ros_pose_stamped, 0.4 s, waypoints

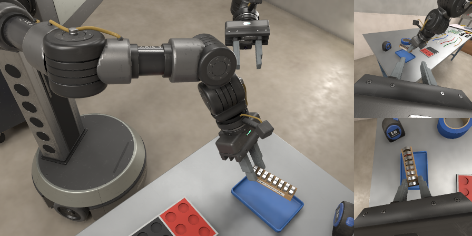R 744 -378 929, 50 -19 -85, -36 -93 0, 27. L 679 -147 1039, 21 -94 -27, -98 -19 -10, 40. Camera 687 -825 1554, -18 65 -74, 96 27 0
right_pose: {position: {x: 0.7443, y: -0.3782, z: 0.9291}, orientation: {x: 0.944, y: -0.177, z: 0.273, w: 0.051}}
right_gripper: {position: 0.0273}
left_pose: {position: {x: 0.6791, y: -0.1467, z: 1.0391}, orientation: {x: 0.596, y: -0.528, z: 0.492, w: 0.352}}
left_gripper: {position: 0.0405}

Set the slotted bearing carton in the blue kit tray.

right_pose: {position: {x: 0.7473, y: -0.3821, z: 0.9020}, orientation: {x: 0.943, y: -0.185, z: 0.271, w: 0.052}}
right_gripper: {position: 0.0190}
left_pose: {position: {x: 0.6787, y: -0.1472, z: 1.0392}, orientation: {x: 0.596, y: -0.528, z: 0.491, w: 0.352}}
